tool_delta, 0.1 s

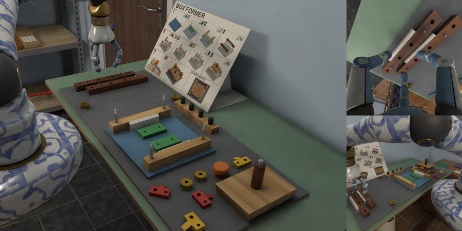R -237 522 1228, 1 100 -1, 68 -1 -74, 63, tips 0 -39 147, 34 20 146, -34 20 147. Base. Camera 609, 2 51 86, 100 -3 0

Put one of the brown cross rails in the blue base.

R505484508501501517501i500500500m500500500
